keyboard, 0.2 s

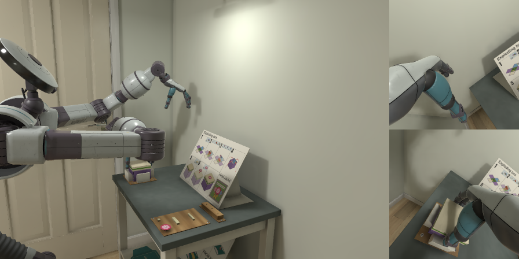R -295 517 1490, 2 100 2, 88 -2 47, 102, tips 21 -4 153, 34 119 155, 9 119 154. L -99 221 1732, 0 100 0, -93 0 -36, 119, tips 22 14 152, 30 -130 154, 6 -130 154. Base. Camera 1400, 0 21 98, 100 -2 0

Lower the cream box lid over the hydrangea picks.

R> z14 thumb 0 -5 0 index 0 5 0 middle 0 7 1
